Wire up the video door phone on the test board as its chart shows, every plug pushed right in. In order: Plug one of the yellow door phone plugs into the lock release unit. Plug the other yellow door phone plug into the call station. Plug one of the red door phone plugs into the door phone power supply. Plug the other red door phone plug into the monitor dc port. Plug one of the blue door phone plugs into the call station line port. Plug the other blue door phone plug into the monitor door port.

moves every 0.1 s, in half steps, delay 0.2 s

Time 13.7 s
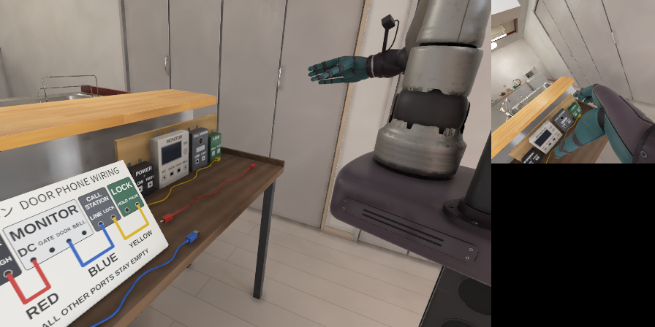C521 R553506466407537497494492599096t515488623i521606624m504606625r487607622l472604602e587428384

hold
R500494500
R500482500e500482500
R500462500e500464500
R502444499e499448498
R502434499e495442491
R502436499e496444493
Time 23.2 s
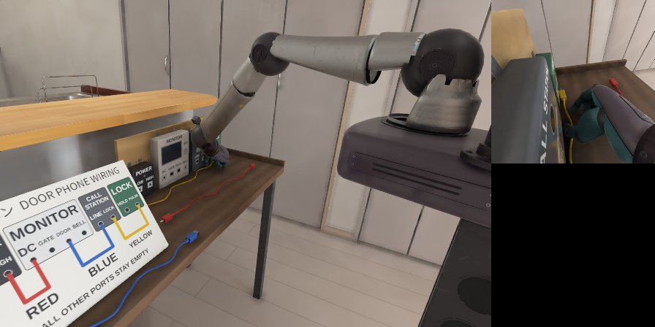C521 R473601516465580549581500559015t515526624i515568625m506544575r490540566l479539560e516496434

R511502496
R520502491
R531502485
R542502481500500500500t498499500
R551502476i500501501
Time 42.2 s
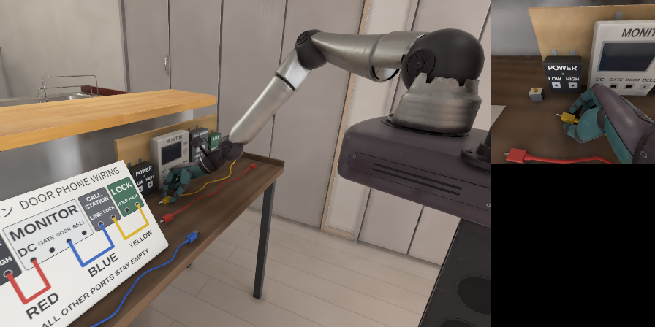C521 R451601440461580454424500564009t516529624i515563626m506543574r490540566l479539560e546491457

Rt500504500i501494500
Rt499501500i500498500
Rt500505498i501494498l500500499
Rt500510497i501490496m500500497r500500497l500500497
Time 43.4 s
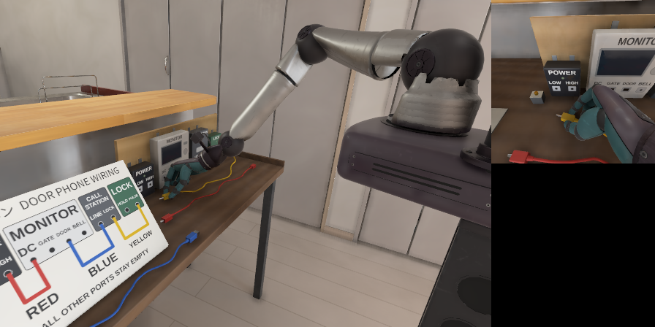C521 R451595441461580455425500566004t515532625i516558626m507544568r490541560l478540555e546485456

R539462563500540500500
R543474570500544500500t501506498r500501499
R543482574500546500500t501507498i501493498m500501499r500501498l501500499
R544486576500546500500t501508497i501492497m500501498l500500498
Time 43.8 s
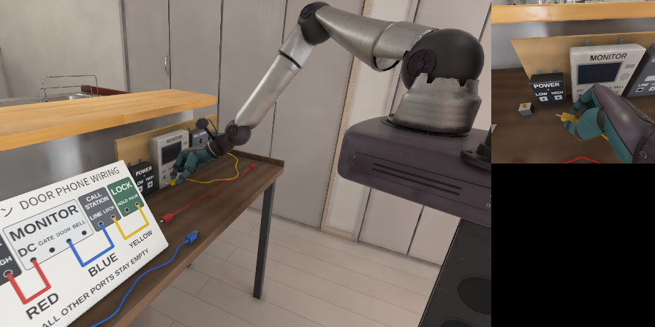C521 R457588452452580465441500581004t516532624i516558626m507544568r490541560l478541554e545473453

R546490575500548500500t501507498i501493498r500501498
R546494575502548499500t501508498i501492498m500500498
R544496576502548499500t501509497i501491497m500500498r500501498l500501499
R544498576502546499500t501510497i502490496m500500498
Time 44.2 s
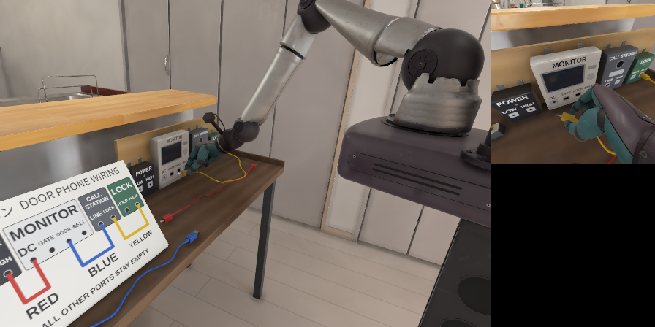C521 R464586465444580479465500594004t516532624i516558626m507545565r490542558l478541553e543468450

R543498574500546500500t501511497i502489496l500501499
R544498576500546500500m500500499
R544500576500548500500t500508498i501493498
R544502576502548499500t500506498i501494498
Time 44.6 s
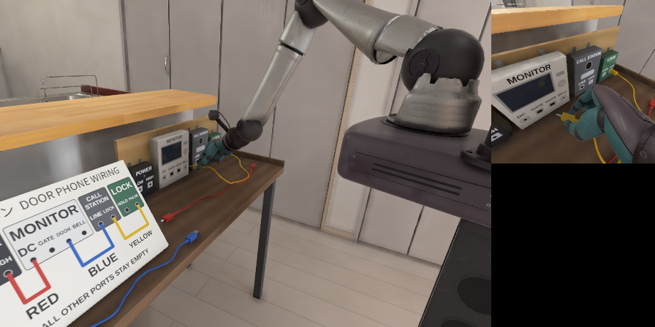C521 R471586478440580494491500600004t516533624i516558625m507545564r490543557l478542551e541466448

R543504574502548499500t500505499i501495499m500500501r500500501l501499501
R543504574502548499500t500506498i501493498
R541508573500548500500t500508498i501492498
R535512575500546500500t500509498i501491497r499500499l500501499
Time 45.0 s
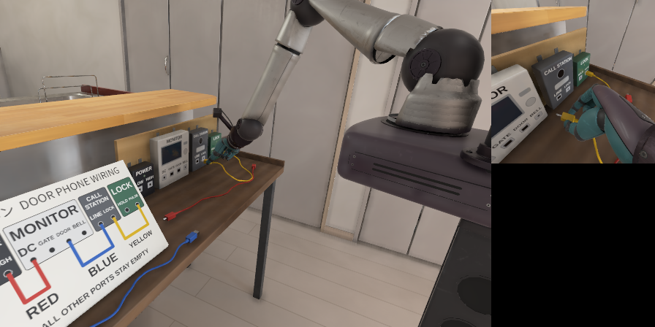C521 R477587490441580509515500599004t516532624i516558626m507545564r490543557l478541552e537466446

R518520574500542500500t500508498i501492497m500500499
R497524568500534500500t500509498i501491497
R477524554500522500500t501510497i502490497
R464520538t501512496i502489496m500500499
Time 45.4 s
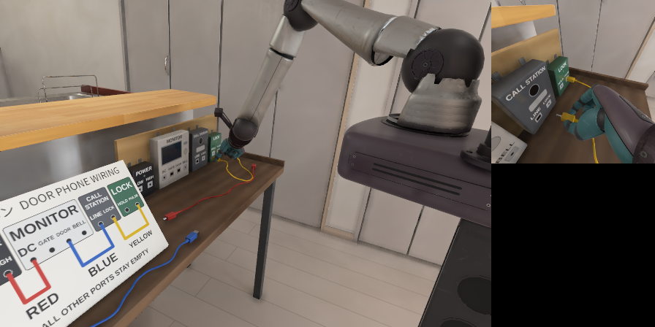C521 R481590502445580523538500592004t516532624i516558625m507545564r489543557l478542551e533470445

R470514524r500501499
R477510513500502500500t500507498i500492497
Rt500504499i500495499m500500501r500500501
Rm500500502r500499502l501499501
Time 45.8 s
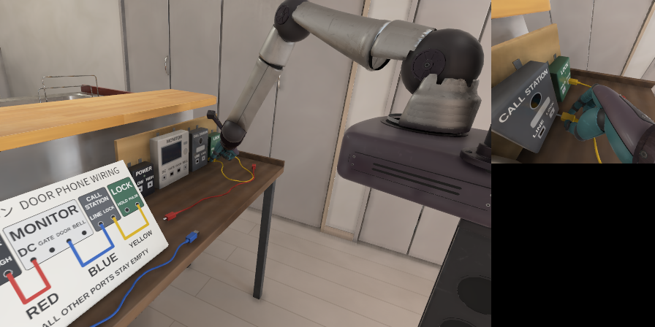C521 R476593508446580525543500590004t516533624i516558625m507545563r490543556l478542551e529476444

Rm500499503l501499502
Rr500499502
hold
hold
R499498503
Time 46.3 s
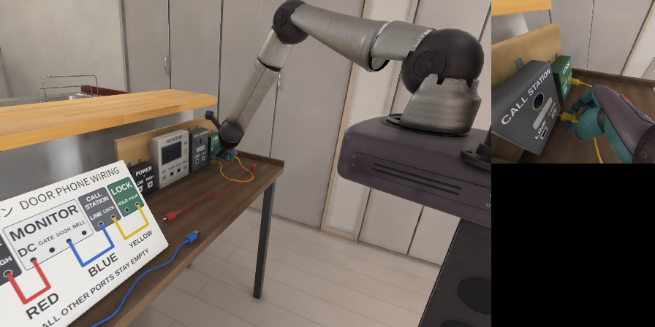C521 R475593508446580526543500590004t516532624i516558626m507544566r490542559l478541553e529477443

R496498505
R494498506
R493498504
R493498504
R493498504
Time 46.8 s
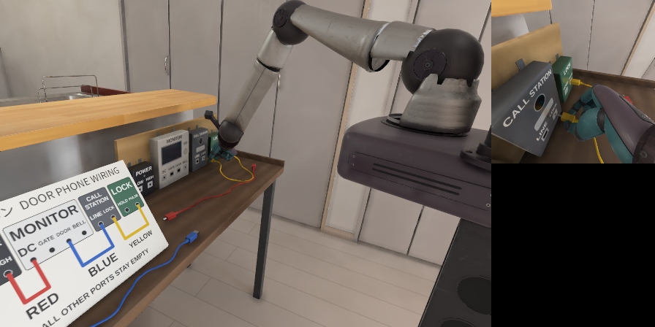C521 R475593509446580526543500590004t516532624i516558626m507544566r490542559l478541553e528477443

hold
hold
hold
R497500499t501506498i501493497m500500501r500500501l500499501
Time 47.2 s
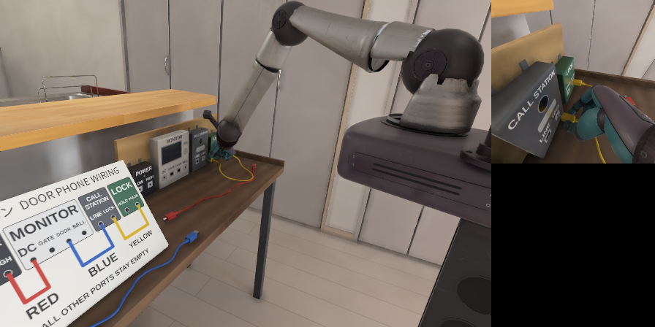C521 R474593510446580526543500590004t516532624i516558626m507544566r490542559l478541553e528478443

R495500498t501511497i502488496r500501500
R493498499t502514496i503486495m500501499r500501498l500500499
R490498499t502517495i503483494m500501498
R488498500t502520493i503480491m500500497r500500498l501501498
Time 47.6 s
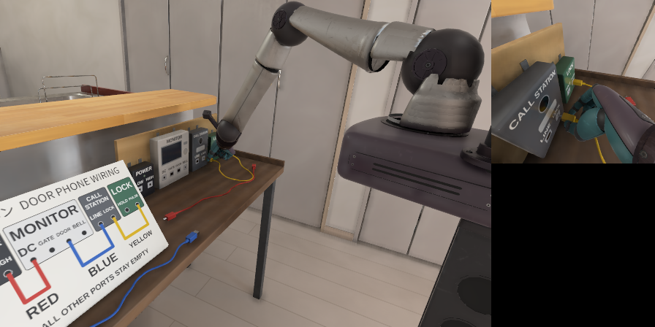C521 R473593510446580526543500590003t515533624i516558626m507544566r490542559l478540554e528478443

R488498500t503522492i504477490m500500498r500500498
R487498501t504525490i505474488l500501499
R488498500t504528488i506472486r500501499
R486498499t504529487i506471485
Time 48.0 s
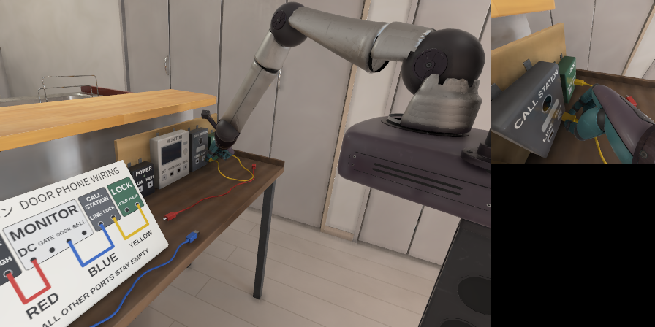C521 R472593510446580526543500590002t515534624i516557625m507545564r490543556l478541551e527479443

R486498499m500501499
R484498500t504528488
R481498499
R479498500
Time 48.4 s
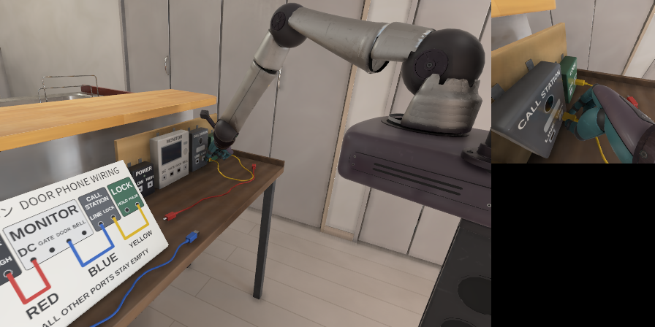C521 R471593510447580526544500590002t515535624i516558626m507545563r490543556l478542551e527479442

R478498498
R481498499500498500500
R482498496t507526489
hold
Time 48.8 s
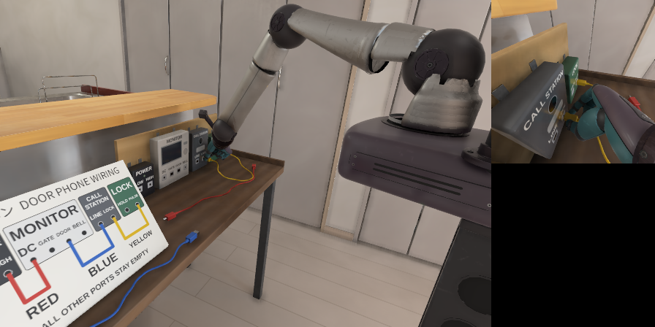C521 R470593511447580526544500590002t513535623i516559626m507546563r490543556l478542551e526480442

hold
hold
R491498496
R498498497
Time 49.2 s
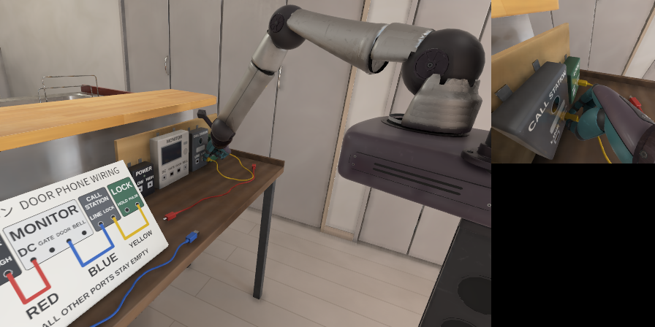C521 R469593511447581526544500590002t514535623i516559626m507546563r490543556l478542551e526480442

R503498498
R506498499
hold
R503498498
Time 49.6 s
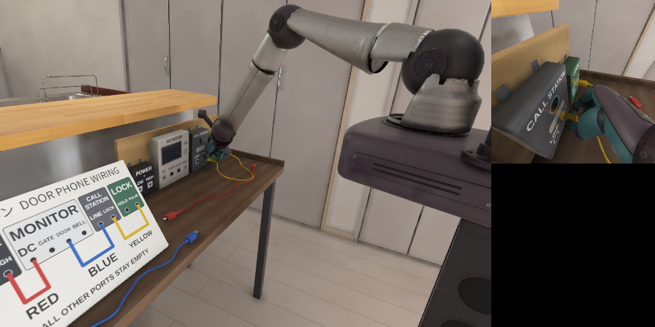C521 R470593511447581526543500590002t515535624i516559626m507546563r490543556l478542551e526480442

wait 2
Rt505520492i505476489
Rt501507498i501492497
Rt500499500i500501500
Rt500497500i500503500
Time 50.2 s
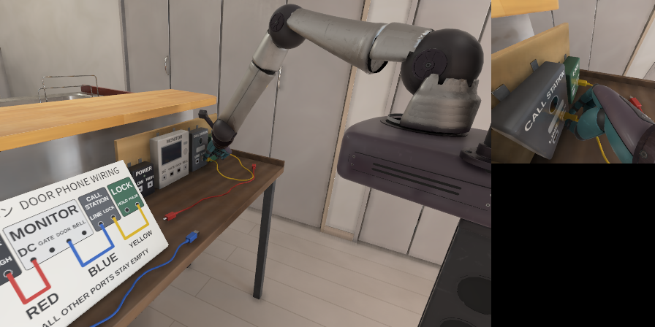C521 R470593511446580526543500590003t515534624i516559626m507546563r490543556l478542551e526480442

Rt500495500i499504500
Rt500493500i499507499m500498504r500498503l501498502
Rt500496500i500505499m500497505r500499503l500499503
Ri500503500m499499505r500498507l501498506
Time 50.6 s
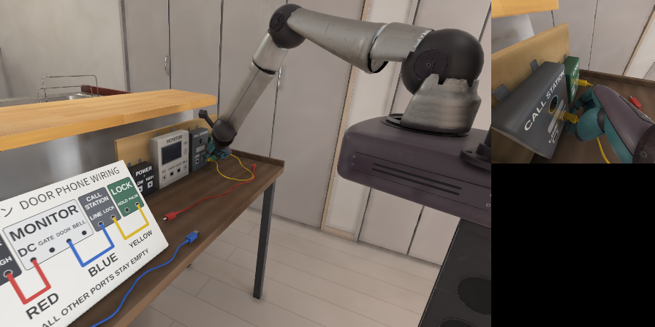C521 R470593510446580525543500590012t515528624i515565625m507544565r490542558l478541552e526479442

R502496499m499500503r500500504l500500504
R505484497i500499500m500500502r500500504l500500502
R508468493t500500501m500500502r500500502l500500502
R510452481500494500500i500499500m500500502r500500502
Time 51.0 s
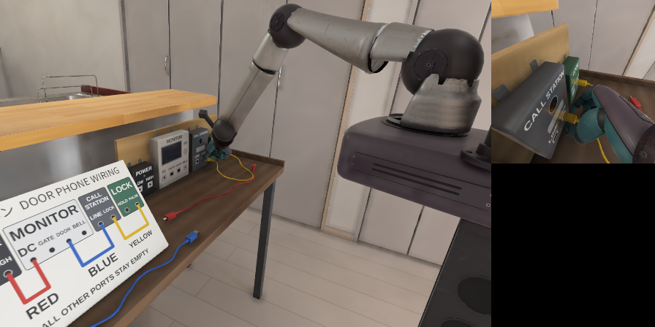C521 R470593510446580525543500590013t515527624i515567625m506543569r490541563l478540557e527479442

R511448462500486500500m500500502
R504460438500472500500m500500502r500499501l501500501
R500478418500462500500m500500502r500499501
R494492403500456500500m500500502
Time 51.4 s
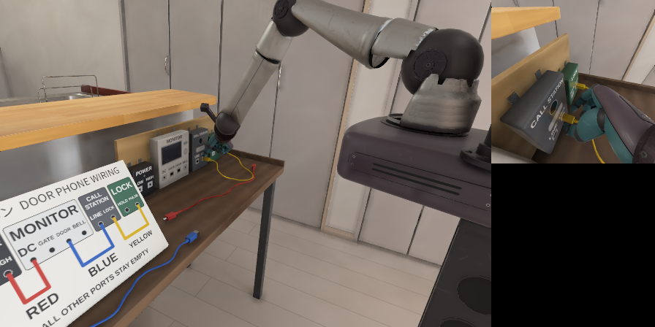C521 R471585505445580522537500593013t515527625i515567625m507543571r490541565l478539559e529470441

R490498396500452500500m500500502
R489500394500452500500
R489500394500450500500m500501502
R489500394498450501500
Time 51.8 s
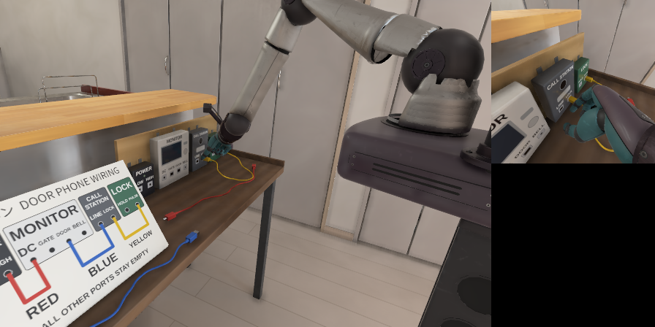C521 R470585489442581508512499599012t515527625i515567625m507543573r490540565l479540559e533465443

R489498394498450501500
R488498397498452501500
R488498397500452500500
R488500397500452500500
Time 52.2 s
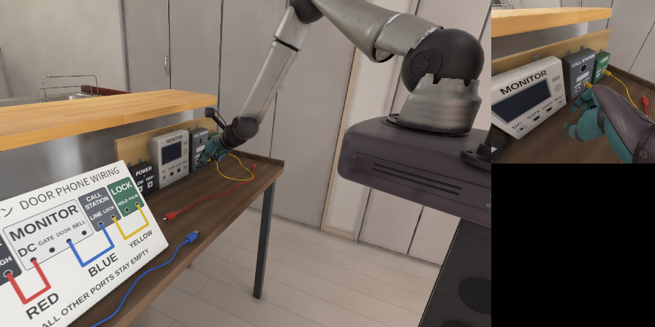C521 R467585470442581491484500599013t515527625i515567625m507544574r490540566l479540559e538464446

R487500395500450500500
R487500395500450500500
R487500395500450500500
R487500395500450500500
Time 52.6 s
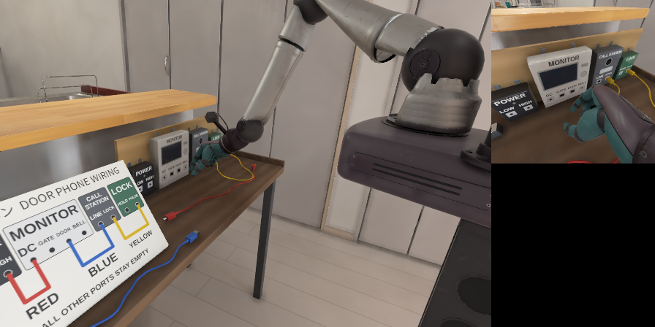C521 R465585451448581474454500589013t515527625i515567625m507544574r490540566l479540559e541464448

R486500393500452500500
R488502397500454500500
R487506402498456501500
R487514415498462501500
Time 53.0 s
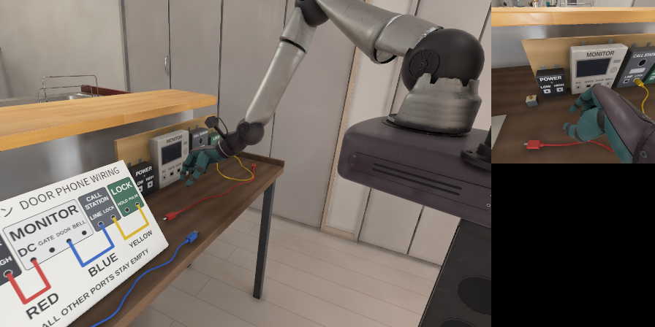C521 R463585433457582461432500574013t515527625i515567625m507544574r490540566l479540559e541466448

R488524429498470501500
R490530449500480500500
R490528466
R495520482
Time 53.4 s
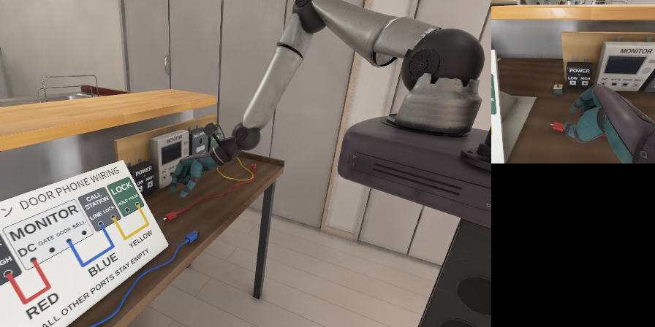C521 R461589421464581454421500561013t515527625i515567625m507544574r490540566l479540559e539471450

hold
R501502497
hold
hold
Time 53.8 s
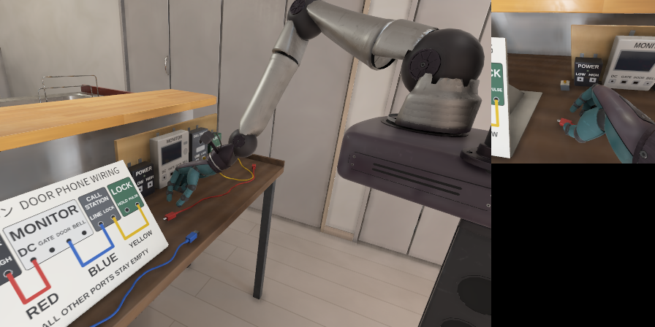C521 R460591420465581454420500561013t515527625i515567625m507544574r490540566l479540559e538473449

R498508497t500498500i500502500
R495518496500498500500
R492532493500496500500i500501500
R492538493
R496538493
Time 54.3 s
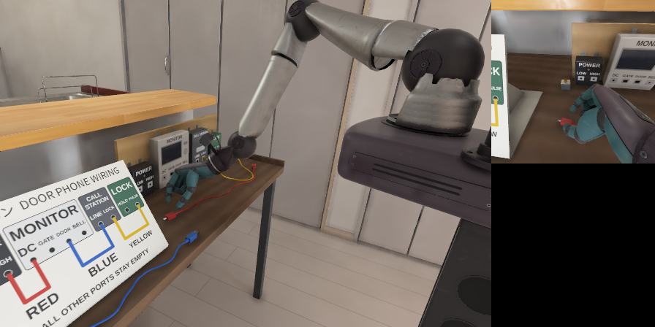C521 R459594419465581454420500560015t515526625i515568625m507544575r490540566l479540559e537476449

R498532497
R502522499
R502514499
hold
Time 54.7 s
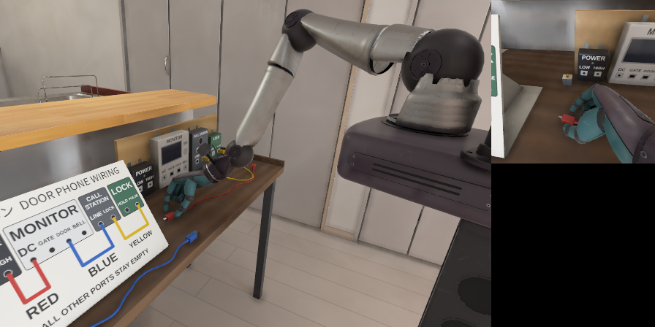C521 R458600418466581453419500559016t515525625i515568625m507544575r490540566l479540559e535482450

hold
hold
Rt500506500i500495500
hold
Rt500506500i500495500
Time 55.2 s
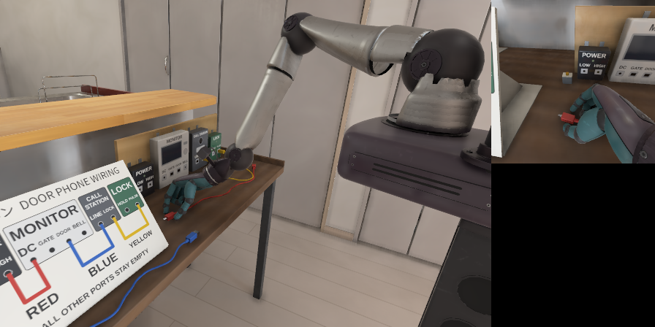C521 R458601418466581453419500559014t515526625i515567626m507544575r490540566l479540559e535483450

Rt499506500i500494500
Rt499505500i500495500
Rt499506500i500494500
Rt500504499i501497499
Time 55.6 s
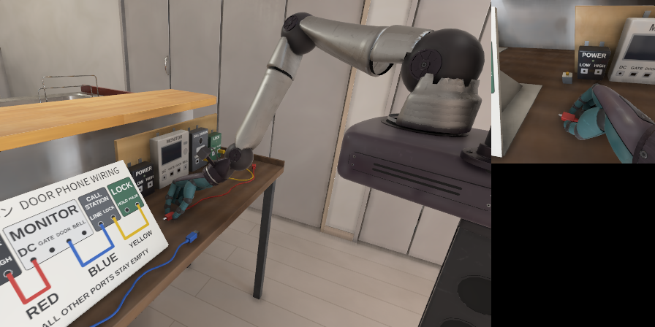C521 R458601418466581453419500559004t516533625i515561626m507544575r490540566l479540559e535483450

Rt500508497i501493497m500500498r500500499
Rt500512496i502489496m500500497r500500497l500500497
Rt500507497i501493498m500500497
R500492500t500506498i501495498m500500497r500500497
